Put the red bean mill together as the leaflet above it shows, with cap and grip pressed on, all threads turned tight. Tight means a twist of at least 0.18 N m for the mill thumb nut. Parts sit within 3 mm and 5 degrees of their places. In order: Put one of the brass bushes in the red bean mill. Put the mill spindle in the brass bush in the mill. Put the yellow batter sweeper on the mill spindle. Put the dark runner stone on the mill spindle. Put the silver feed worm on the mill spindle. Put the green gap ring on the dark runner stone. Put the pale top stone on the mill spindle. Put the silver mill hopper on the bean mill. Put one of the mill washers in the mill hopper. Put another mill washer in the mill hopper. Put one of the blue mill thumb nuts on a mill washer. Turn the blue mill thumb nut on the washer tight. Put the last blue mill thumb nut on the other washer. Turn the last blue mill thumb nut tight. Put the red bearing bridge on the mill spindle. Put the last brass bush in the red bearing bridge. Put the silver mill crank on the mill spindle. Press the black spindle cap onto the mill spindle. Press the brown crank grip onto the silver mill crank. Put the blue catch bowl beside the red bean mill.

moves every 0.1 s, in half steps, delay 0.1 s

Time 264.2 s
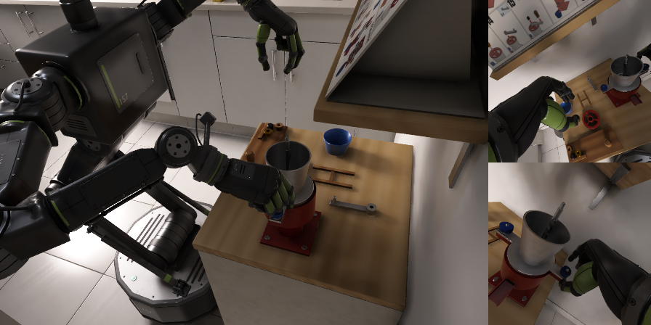C543 R501625358529596502594472480028t515517624i515577625m507544574r490540566l479539559e399591321 L508590431493599484407499536035t515479624i524428625m506428625r490460566l479461559e493554524

R496520502
R495514504
R496506502
hold
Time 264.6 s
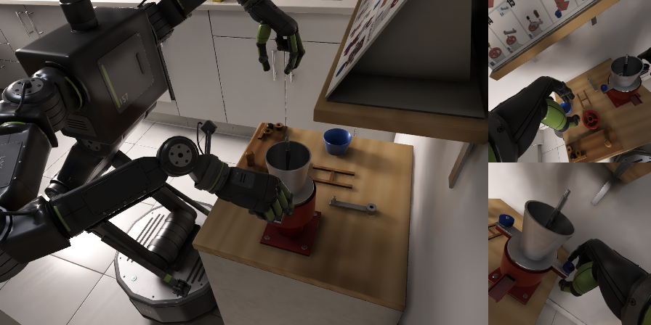C543 R500630358528596502594473480028t515517624i515576625m507544574r490540566l479539559e398593321 L508591430493599484407499536035t515479624i524428625m506428625r490460566l479461559e493554524

R499498502
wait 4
R500498510
R500498517
R489496515
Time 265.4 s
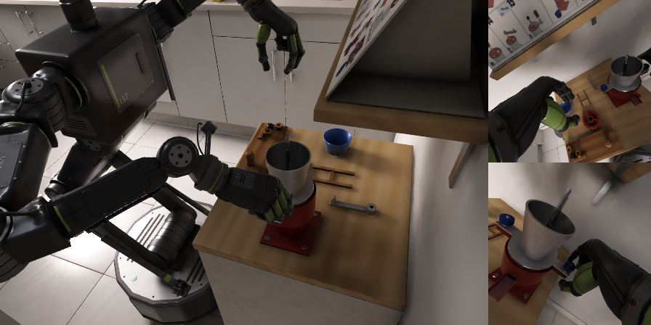C543 R500630359528596502594473480028t515517624i515576625m507544574r490540566l479539559e399593321 L508591430493599484407499536035t515479624i524428625m506428625r490460566l479461559e493554524

R476496505
R477498491
R484498481
R484498478i499495500
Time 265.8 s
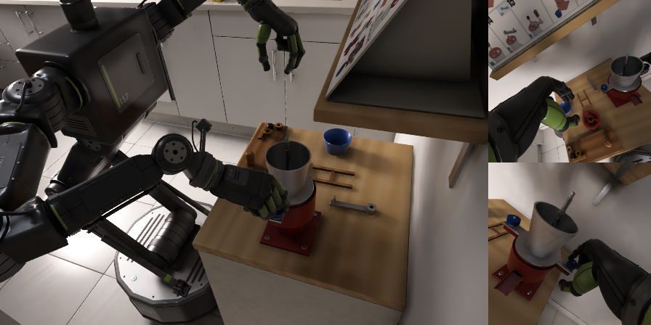C543 R497630360529596502594472480030t515517624i516581626m507544574r490540566l479539559e397593321 L508591431493598484407499536035t515479624i524428625m506428625r490460566l479461559e493554524

R478498476i498493499
R479498467i498490499
R487498461i497485499
R509498477i498482499
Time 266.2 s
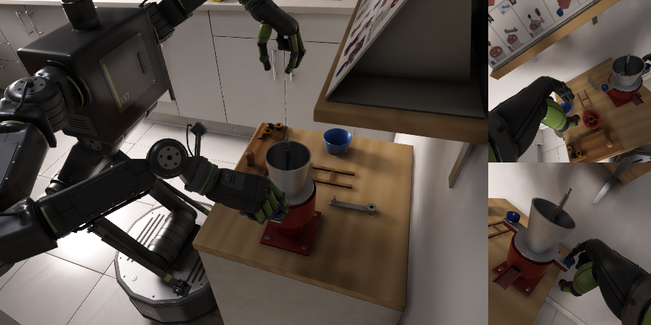C543 R496630357528596502594473481033t515517624i517587626m507544574r490540566l479539559e393592320 L509591431493598484407499535035t515479624i524428625m506428625r490460566l479461559e492554524

R535496506i499493499
R536498532i500502500
R519498546i500505501
R492498534i500505501
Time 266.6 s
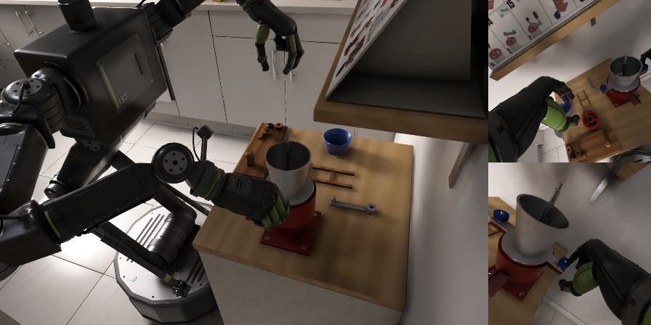C543 R500630356528596502594473480025t515517624i515571625m507544574r490540566l479539559e397593321 L508590430493599484407499536035t515479624i524428625m506428625r490460566l479461559e493554524

R475496511
R475496490
R484498481
R484498478i499494499
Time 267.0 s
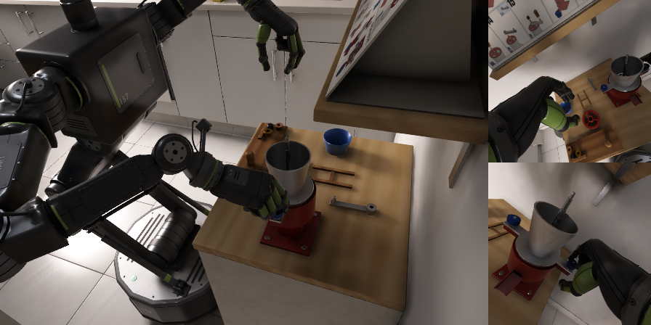C543 R497630360529596502594472480030t515517624i515581626m507544574r490540566l479539559e397593321 L508591431493598484407499536035t515479624i524428625m506428625r490460566l479461559e493554524

R478498479i499492499
R480498470i498489499
R487498463i498485499
R510498480i499484498
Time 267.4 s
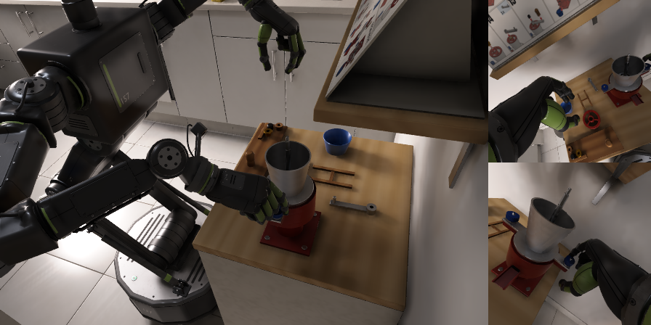C543 R496630357528596502594473481033t515517624i516585626m507544574r490540566l479539559e393592320 L509591431493598484407499535035t515479624i524428625m506428625r490460566l479461559e492554524

R533494502i500495499
R533480509i500503500
R515468506i500505501e513484499
R500472503i500504501
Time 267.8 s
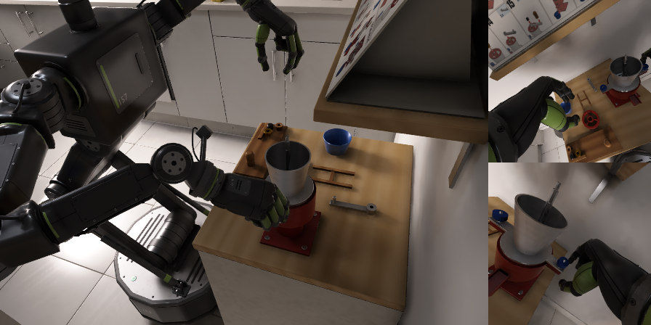C543 R499629354528596502594473480026t515517624i515572624m507544574r490540566l479539559e396592320 L508591430493599484407499536035t515479624i524428625m506428625r490460566l479461559e493554524

hold
hold
hold
hold
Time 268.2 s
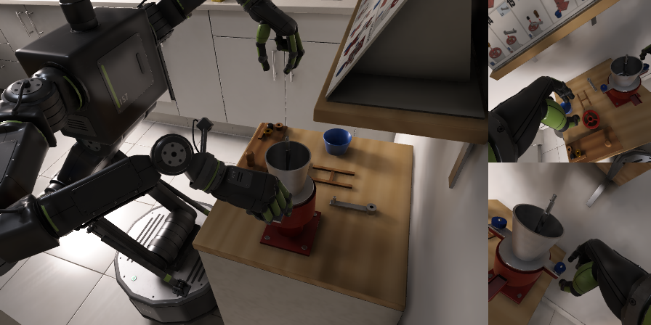C543 R499625354528596502594473480028t515517624i515576625m507544574r490540566l479539559e396590320 L508590430493599484407499536035t515479624i524428625m506428625r490460566l479461559e493554524

hold
R500498503
hold
hold
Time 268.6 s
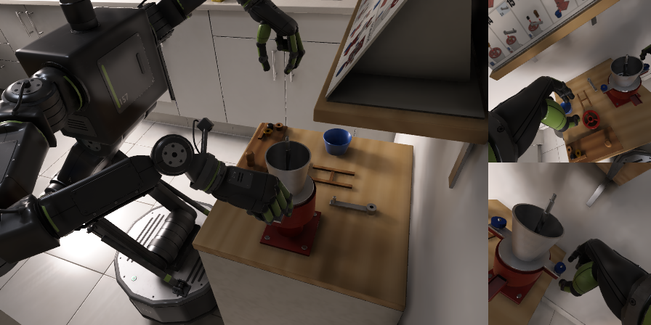C543 R500625354528596502594473480028t515517624i515576625m507544574r490540566l479539559e396590320 L508591430493599484407499536035t515479624i524428625m506428625r490460566l479461559e493554524

hold
Rt500499501i500502501m500500501
Rt500493502i502509502m499501512
Rt500483501i504516501m498514534
Rt500476499i505523499m499536546
Rt500478497i506520497m501557536
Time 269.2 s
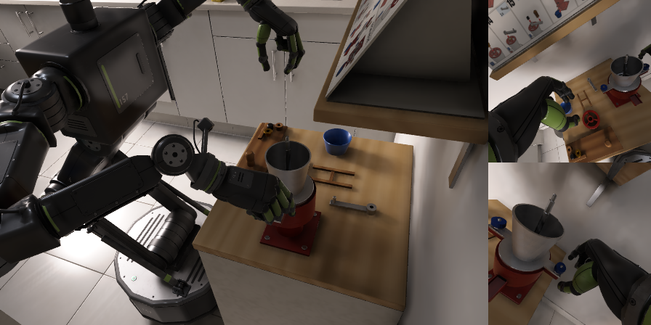C543 R500625355528596502594473480041t515510626i517585627m506545590r490540566l479539559e397590320 L508591430493599484407499536035t515479624i524428625m506428625r490460566l479461559e493554524

Ri505512497m502548516
Rm501528502
hold
Rm500504500
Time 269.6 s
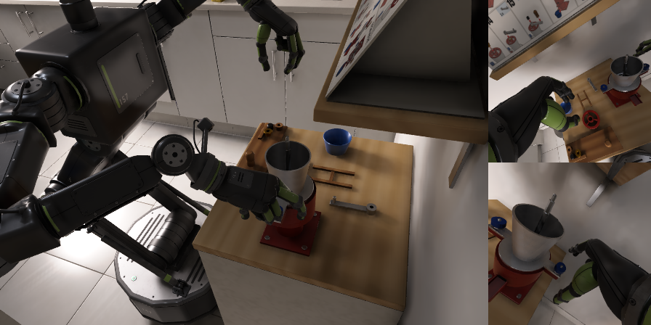C543 R500625355528596502594473480096t515488623i523601626m506603625r490540566l479539559e397590320 L508591430493599484407499536035t515479624i524428625m506428625r490460566l479461559e493554524

hold
hold
hold
R502500504504504505500t500504501i501501500m500497500
R504500505507506510500t500517502i501491500m500487500
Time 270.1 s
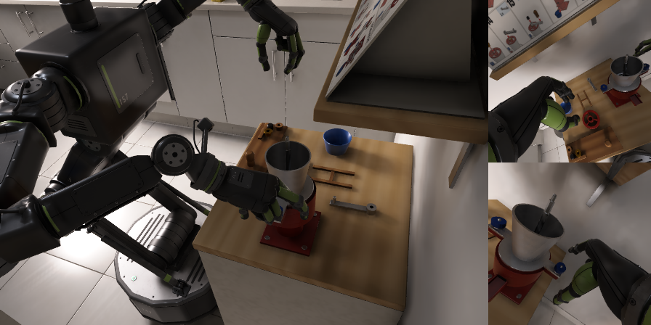C543 R500626354528596502594473479096t515488623i523601626m506607625r490540566l479539559e396590320 L508591430493599484407499536035t515479624i524428625m506428625r490460566l479461559e493554524

R507502508509508514500m500488500
R510504510513510517500t500513500i500491499m500489500
R510504510516512519500t500510500i500492499m500488500
R509504509515512521500t500512500i500490500m500488500
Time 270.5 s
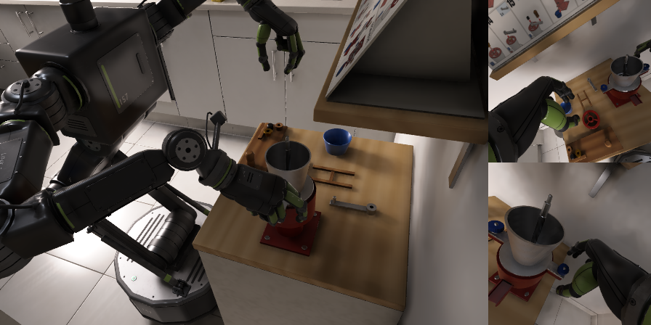C543 R501627356517598509595486471071t515505625i524590626m506593625r490540566l479539559e402590321 L508591430493599484407499536035t515479624i524428625m506428625r490460566l479461559e493554524

R507504508511504518500t500513500i500488500m500488500
R505502506508494513500t500510500i500488500m500488500
R503500502505482506500t500499500i500499500m500499500
R500498503502474501500t501504499i500498499m500497499r500500499l500500499
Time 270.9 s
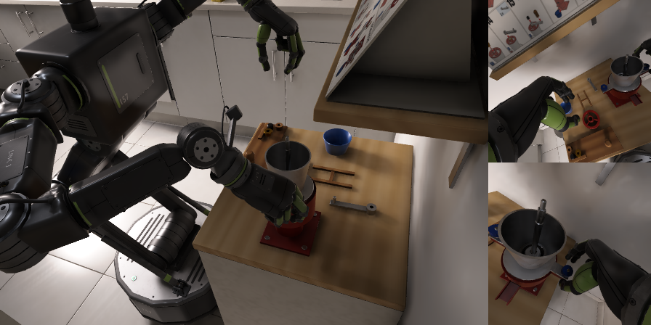C543 R503628358505598517596500471043t515519625i524576626m506577626r490540566l479539559e408589323 L508591430493599484407499536035t515479624i524428625m506428625r490460566l479461559e493554524

R499498502500472500500t500499500i500499500m500499500r499500500l500499500
R499498502500472500500t501505499i500495499m500495499r500500499l500500499
R500498500500472500500t500502500i500496500m500496500r500500501l500500501
R499498502500472500500t500503500i500499500m500499500r501500500
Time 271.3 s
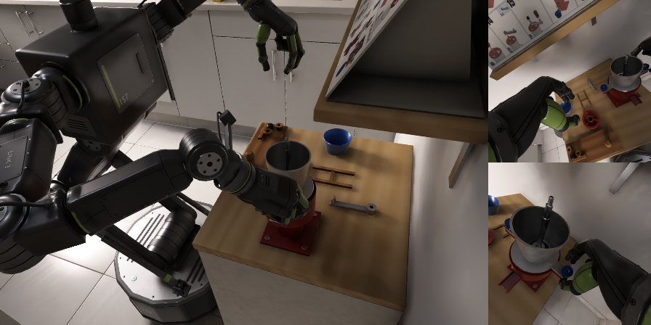C543 R503628358501598518600500491039t515520624i524574625m506575625r490540566l478539559e407589323 L508591430493599484407499536035t515479624i524428625m506428625r490460566l479461559e493554524

R499498502500472500500t500507499i500498500m500498500r500500498l500500499
R499498502500474500500t500501500i500499500m500499500r500500499l501500500
R499496502501480498500t500504500i500497500m500497500r500500499l501500499
R499496502501486498500t500497501i500500501m500500501r500500501l500500501
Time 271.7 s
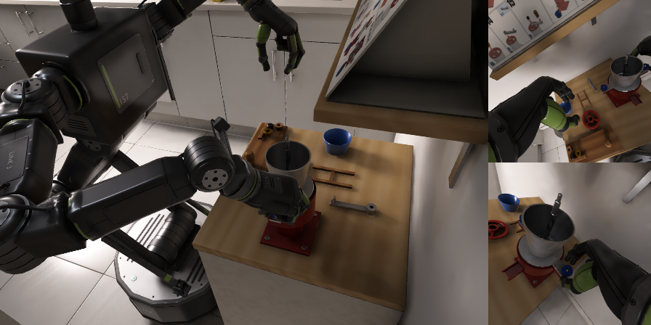C543 R503628358498598518599500511033t515524624i524572625m506573625r490540565l479539559e408590323 L508591430493599484407499536035t515479624i524428625m506428625r490460566l479461559e493554524

R499498502r500500501
Ri500501500m500501500
hold
R498498503
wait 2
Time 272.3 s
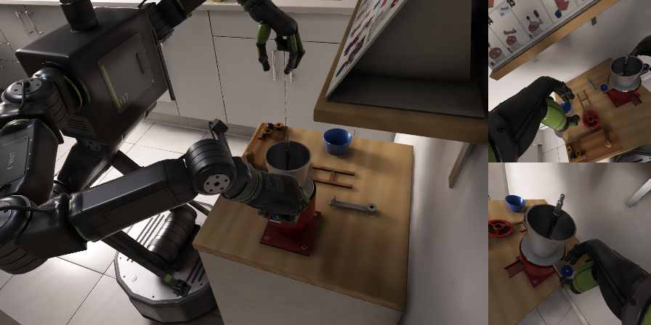C543 R503628358498598518599499515036t515522625i524572625m506573625r490540566l478539560e408591323 L508591430493599484407499536035t515479624i524428625m506428625r490460566l479461559e493554524

hold
hold
hold
R497498500
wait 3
R499496502497498500500t500506500i500495500m500495500
hold
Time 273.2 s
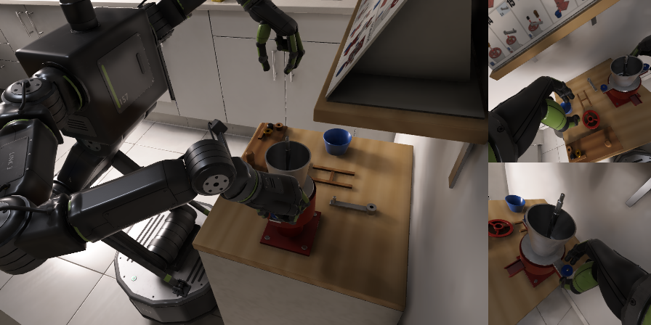C543 R502628358498598518599499515036t515522625i524572625m506573625r490540566l478539560e408591323 L508591430493599484407499536035t515479624i524428625m506428625r490460566l479461559e493554524

R499496502t500506500i500495500m500495500
Rt500501500i500495500m500495500
Ri500495500m500495500
Ri500495500m500495500
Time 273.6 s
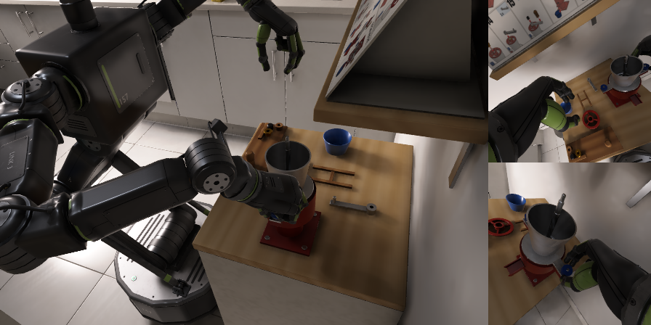C543 R502628358497598517599500516025t515526625i524566625m506567625r490540566l478539560e408590323 L508591430493599484407499536035t515479624i524428625m506428625r490460566l479461559e493554524

Ri500495500m500495500
Ri500495500m500495500
R498496503500502500500t500503500i500499500m500499500
R496496502500514500500t501517496i499494498m500494497r500500499l501500499
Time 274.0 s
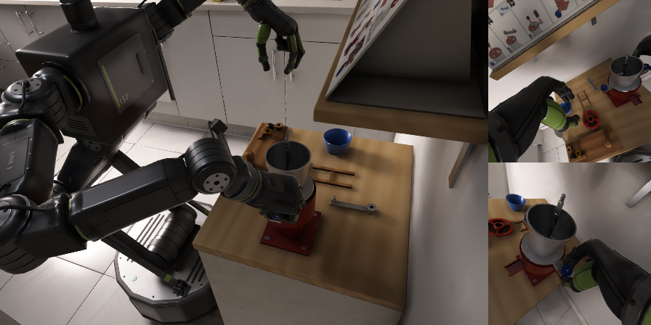C543 R502628358497598517599500516020t515525625i524561626m506561626r490540566l478539560e408590323 L508591430493599484407499536035t515479624i524428625m506428625r490460566l479461559e493554524

R497498500500528500500t503531489i497488495m499488494r500500497l501500497
R497496500500534500500t505539482i497482492m499482490
R499496502500534500500t506537483r500500497l501500497
R500496500498534499500t507537483i496481492m499481490r500500497l501500498
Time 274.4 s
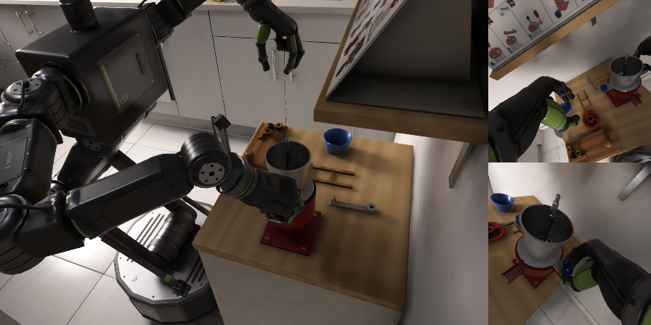C543 R502628358500598518600500500016t513530624i524560625m506561625r490540563l479539557e407590323 L508591430493599484407499536035t515479624i524428625m506428625r490460566l479461559e493554524

R500494500498536499500i495483493l500500498
R501494498500536500500t510536484r500500497l500500498
R501496498500534500500t511536483i496481492m505484492l500500498e510488503
R500494497498528499500r500501497l500501498
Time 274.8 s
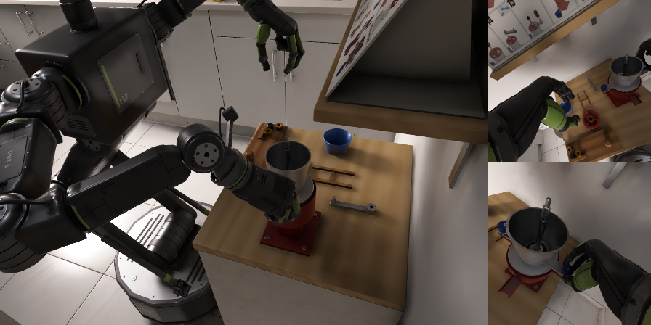C543 R502628358504598517597500475013t511530624i524559625m500558624r491540560l479539555e407589323 L508591431493599484407499536035t515479624i524428625m506428625r490460566l479461559e493554524

R501494498498518499500
R500494503500512500500
R501494506500512500500m497485492r499501499l500501498
R501494506500512500500
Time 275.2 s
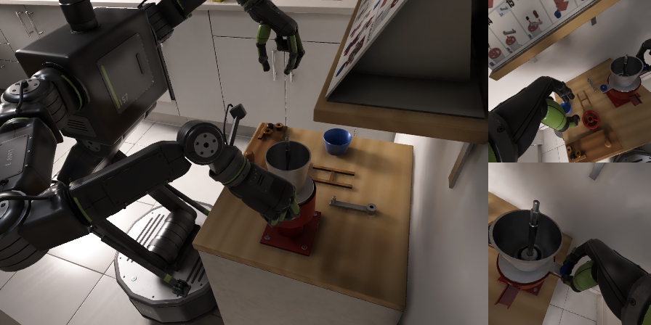C543 R502628357507598516592500460015t514529624i523560625m509559625r491541558l479540553e408588323 L508591430493599484407499536035t515479624i524428625m506428625r490460566l479461559e493554524

R501494506498512499500
R500494503498520499500m499484492r500501499l500501499
R500494503500530500500
R500494503500534500500t512537483r500502499
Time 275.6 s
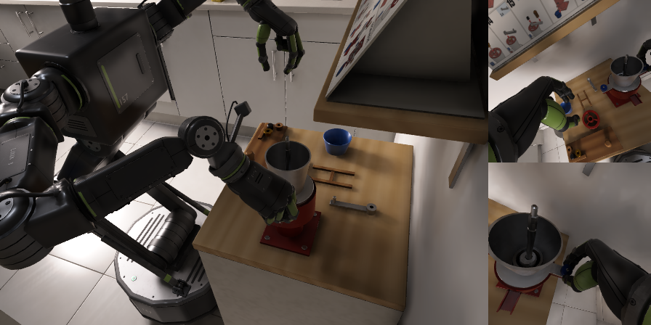C543 R502628357508599515587500450015t511530624i523560625m506559625r490542557l478541551e410588324 L508591430493599484407499536035t515479624i524428625m506428625r490460566l479461559e492554524

R499494504500536500500
R499494504498536499500t515537483m497482491
R499494504498534499500
R500494503500526500500
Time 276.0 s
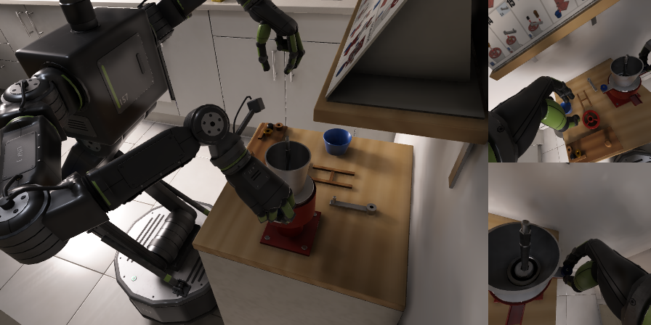C543 R502628357512599512571500430015t510530624i523559625m507560625r490543556l478542550e415588326 L508591430493599484407499536035t515479624i524428625m506428625r490460566l479461559e492554524

R500494503500518500500t516537482m500482490
R500494503500514500500
R500494503500512500500
R502494504501510498500t516538482m495481489
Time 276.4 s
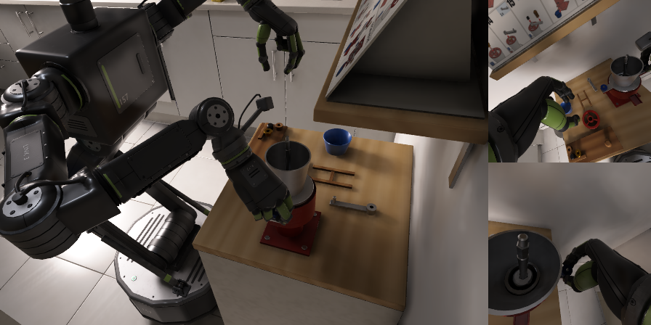C543 R502628357513599510560500420015t510529624i523559625m510560625r490543556l478542550e418588327 L508591430493599484407499536035t515479624i524428625m506428625r490460566l479461559e493554524

R502494507498512499500
R502494504498512499500
R502494504500512500500t517538482m500483491
R502494504500512500500m501485492
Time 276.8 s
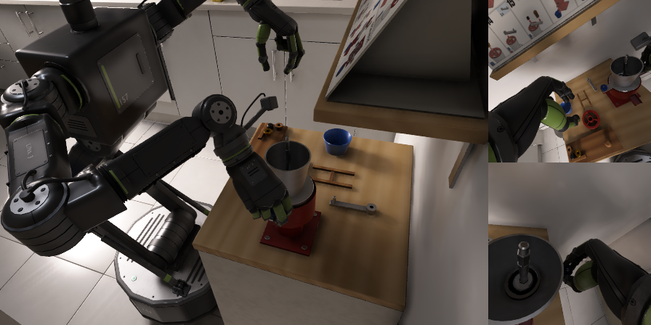C543 R502628357515599509553500415014t511529624i523560625m504558624r490543556l478542550e420588328 L508591430493599484407499536035t515479624i524428625m506428625r490460566l479461559e492554524

R502494504500512500500
R504494505500514500500
R504494505500512500500
Rt518539482i497480491m501486493
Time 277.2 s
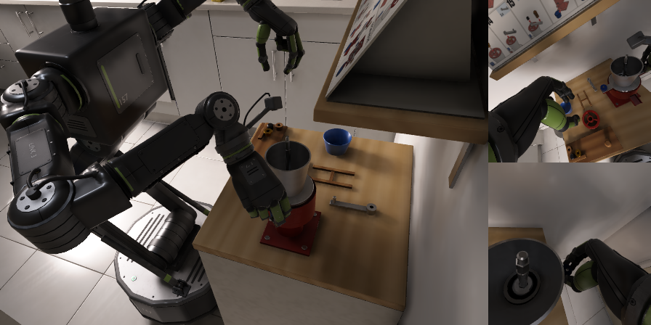C543 R501628357515599508546500411014t511529624i523560625m504558624r490543556l478542550e422588329 L508591430493599484407499536035t515479624i524428625m506428625r490460566l479461559e493554524

R502494504501504498500
R499498502500500500500
R500498503
hold
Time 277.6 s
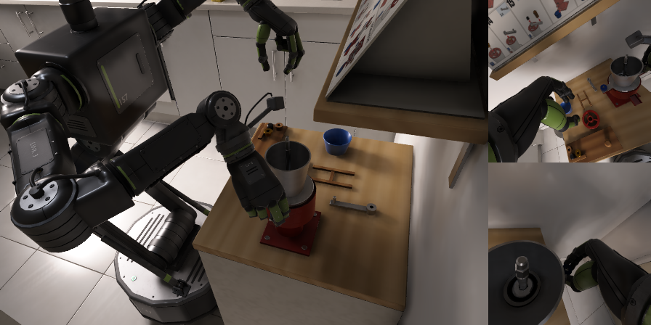C543 R501628357515599508543500410015t515529624i521561626m506558624r490543556l478542550e423588330 L508591430493599484407499536035t515479624i524428625m506428625r490460566l479461559e493554524

Rt511539481i499478490
hold
R500498503500500500500
R500498503
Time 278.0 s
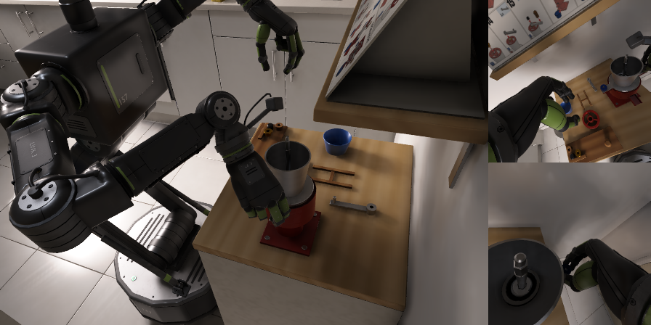C543 R501628357515599507544500410014t518529625i525560625m506556624r490543556l478542550e422588329 L508591430493599484407499536035t515479624i524428625m506428625r490460566l479461559e493554524

Rt509538482m499489494
hold
hold
Rt505522493i496487496m500497499
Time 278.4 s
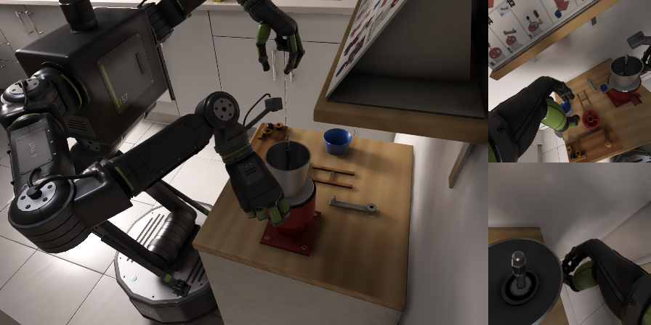C543 R500628356515599507544500410013t519529624i526561625m505553622r490543556l478542550e422588329 L508591430493599484407499536035t515479624i524428625m506428625r490460566l479461559e493554524

Rt500502500i499498500m500502501
Rt500498500i500501500m500505502
Rt501496500i501503500m501507501
Rt500493499i500509499m501514501r500499502l500499501
Rt499492499i499511499m501518501r500498504l500499503
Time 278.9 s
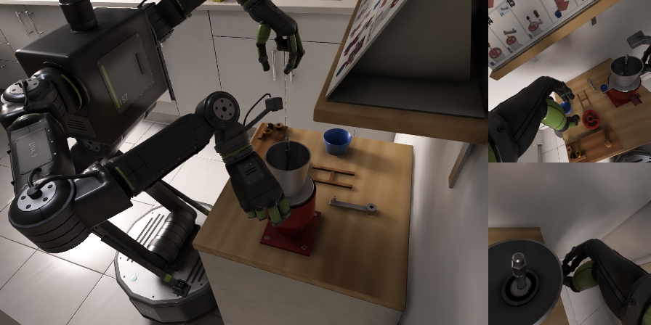C543 R501628356515599507544500410019t518526625i525563626m505556623r490543556l478542550e422588329 L508591430493599484407499536035t515479624i524428625m506428625r490460566l479461559e493554524

Rt498496500i499507500m501513502r500497505l501498506
Rt498500500m501505501r500499506l501499504
Rt498502500i499500500l501498503
Rm500499500r500501503l501499503
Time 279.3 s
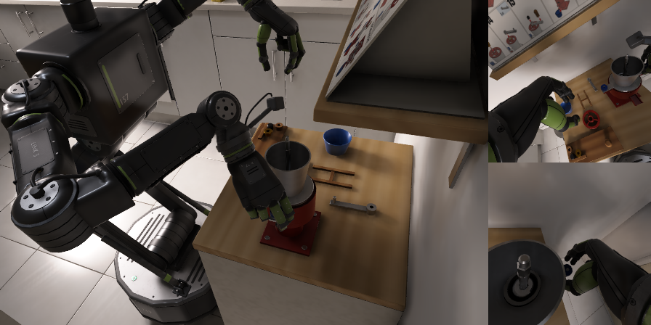C543 R501628357515599507544500410038t516520624i525572626m506573625r490540561l478540556e422588329 L508591431493599484407499536035t515479624i524428625m506428625r490460566l479461559e492554524

Rr500500502
Rr500500502l500500502
hold
R499498502500496500500r500499501l500500501
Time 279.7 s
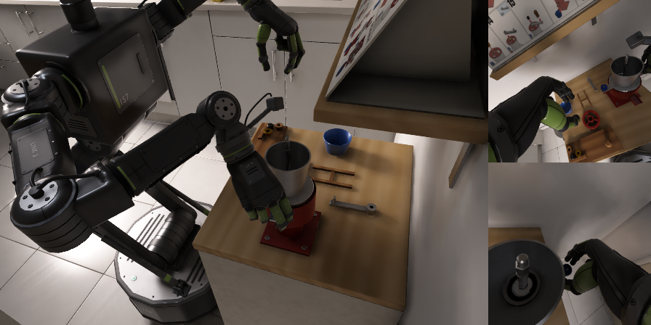C543 R501628357515599507544500410036t515521624i524572625m506572625r490541565l479539559e422588329 L508591431493599484407499536035t515479624i524428625m506428625r490460566l479461559e492554524

R502496501500486500500
R503496502500476500500
R503496502500466500500
R500498500500462500500
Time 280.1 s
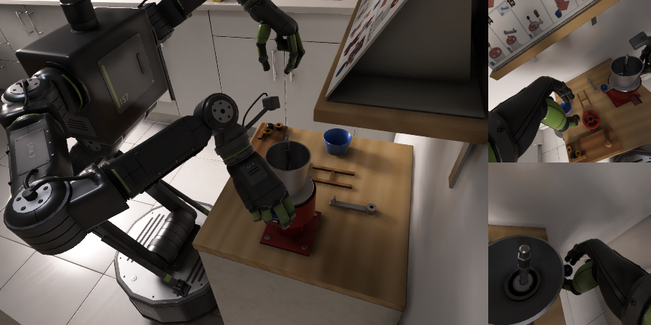C543 R502628357514599509555500416036t515521624i524572625m506572625r490540566l479539559e421588328 L508591431493599484407499536035t515479624i524428625m506428625r490460566l479461559e492554524

R500498500501460498500
R500498500501462498500
R502498501500462500500
R502496501500460500500
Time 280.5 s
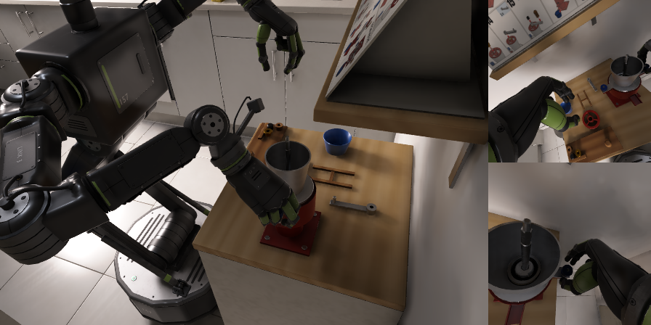C543 R502628357511599513576500436036t515521624i524572625m506572625r490540566l479539559e414588325 L508591430493599484407499536035t515479624i524428625m506428625r490460566l479461559e492554524

R502496501500460500500
R500498500501462498500
R500498500501462498500
R500498503500462500500
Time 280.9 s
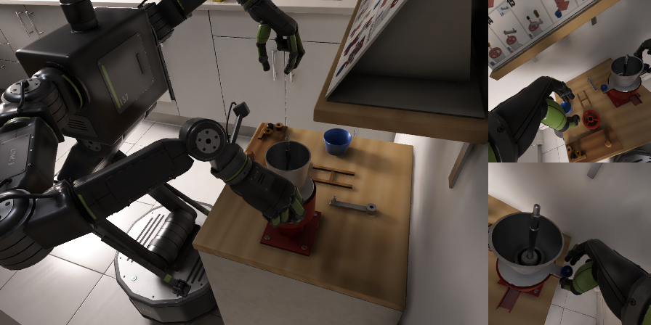C543 R503628357507598516592500461036t515521624i524572625m506572625r490540566l479539559e409588324 L508591430493599484407499536035t515479624i524428625m506428625r490460566l479461559e492554524

R502498501500460500500
R502498501500460500500
R502498501500462500500
R500498503500466500500
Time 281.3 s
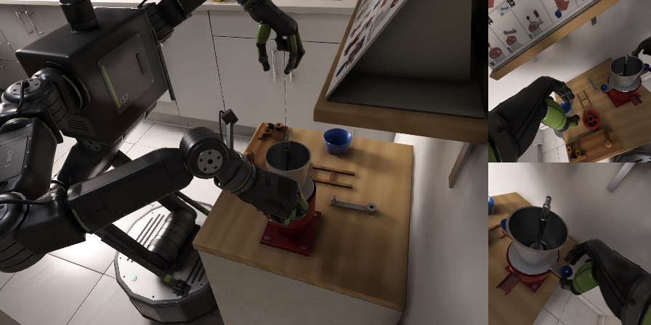C543 R503628357502598517599500489036t515521624i524572625m506572625r490540566l479539559e407589323 L508591430493599484407499536035t515479624i524428625m506428625r490460566l479461559e493554524

R500498503500472500500
R499498502500480500500
hold
hold
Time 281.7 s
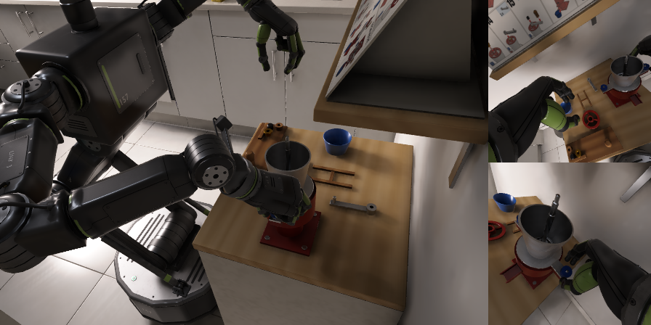C543 R503628357498598518600500507036t515521624i524572625m506572625r490540566l479539559e408589323 L508591430493599484407499536035t515479624i524428625m506428625r490460566l479461559e493554524

hold
R495498504500490500500t500504500i500496500m500496500
R492496504501482498500
R495496504501486498500t500504500i500496500m500496500
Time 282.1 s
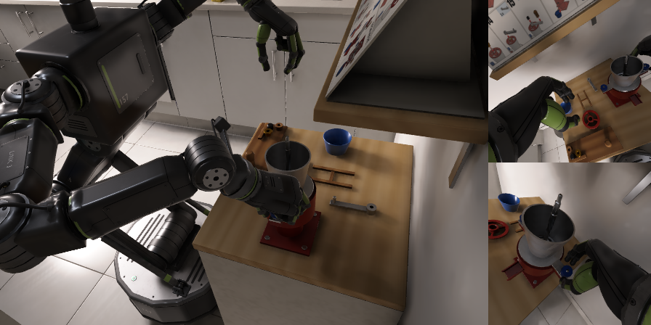C543 R503628358498598518599500512032t515523624i524570625m506570625r490540566l479539559e408590323 L508591430493599484407499536035t515479624i524428625m506428625r490460566l479461559e492554524

Rt500504500i500496500m500496500
Ri500496500m500496500
Rt500499500i500496500m500496500
Ri500496500m500496500
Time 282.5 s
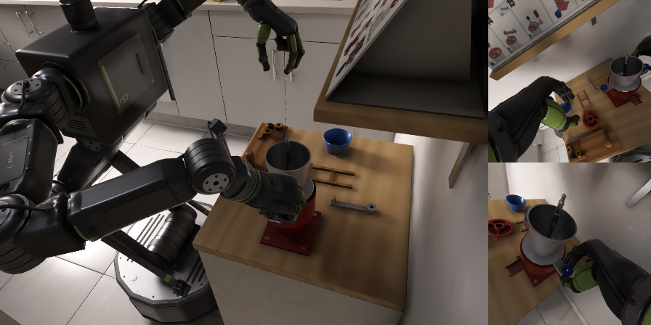C543 R502628358498598518599500516024t515526624i524565625m506565625r490540566l479539559e408590323 L508591430493599484407499536035t515479624i524428625m506428625r490460566l479461559e493554524

Ri500496500m500496500
Rt500499500i500495500m500496500
R499498502500504500500i500495500m500498500
R497498500500516500500i500495500m500501500
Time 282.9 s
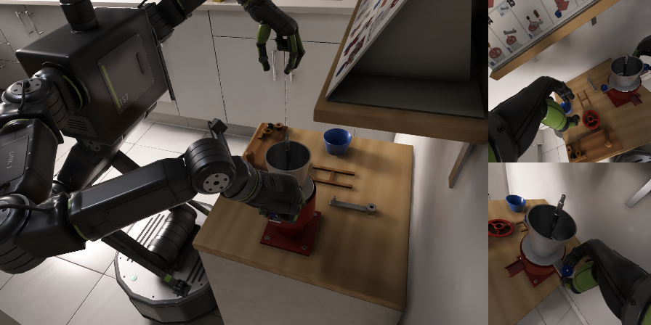C543 R502628358498598518599499515021t515524624i524560625m506561625r490540566l479539559e408590323 L508591430493599484407499536035t515479624i524428625m506428625r490460566l479461559e493554524

R497498500500528500500t500503500i500499500m500499500
R496498502500534500500t501518496i498493497m500492497r500500498l500500499
R497498500500536500500t503529490i497487494m499486493r500500497l501500497
R497496500500536500500t503525492r500500497
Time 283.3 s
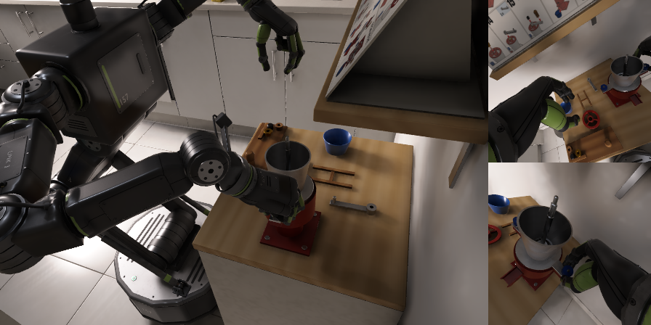C543 R502628358501598519600500495017t514527624i524558625m506561626r490540565l479539559e407589323 L508591430493599484407499536035t515479624i524428625m506428625r490460566l479461559e492554524

R498496499500536500500t504526491i498487495m499484493r500500497l501501497
R497496498500534500500t506529489i497486494m500482492r500500497
R497496498498534499500t508533486i497485493m500480490r500500497l500500498
R498496499498536499500t509535485i496484493m498478489r500500497l500500498
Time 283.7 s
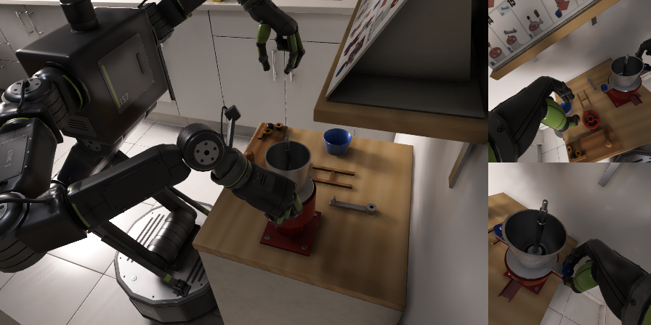C543 R502628358506598518595500470016t511528624i524556625m508562626r490540561l479540555e407589323 L508591431493598484407499536035t515479624i524428625m506428625r490460566l479461559e492554524

R497496498500534500500t511535485m495477488l500500498e518488506
R497496498500524500500r500501497l500501498
R497496498500516500500t515535485m494476487l500501498
R497496498500514500500
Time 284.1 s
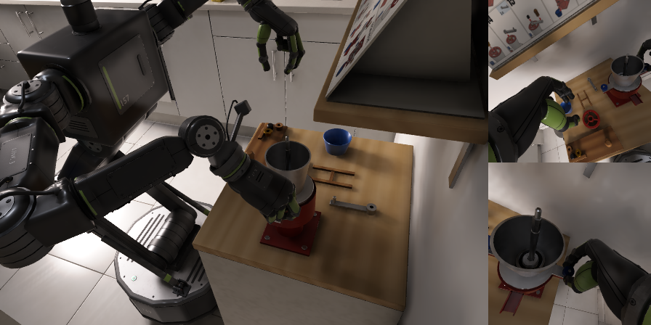C543 R502628358509598516587500452015t509529623i523556625m507562626r490540558l479540553e410587324 L509591431493598484407499536035t515479624i524428625m506428625r490460566l479461559e492554524

R498496496499512502500
R497496498499512502500t515535485m501479489r499501499l500501499
R497496498500514500500
R497498500500500500500
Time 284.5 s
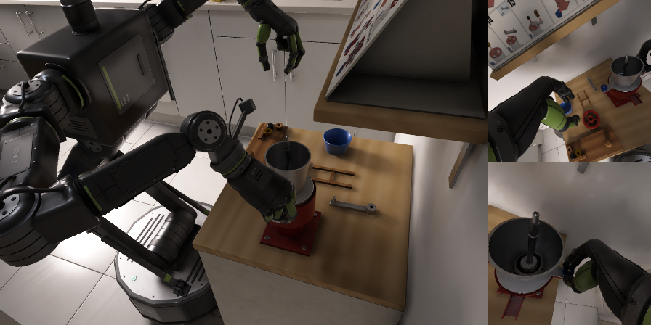C543 R502628358510598515583500444014t510529623i523556625m502560625r490541557l478541551e411587324 L508591431493598484407499536035t515479624i524428625m506428625r490460566l479461559e492554524

Rt515535484i497483492m504482490r500502499
hold
hold
Rm499480489
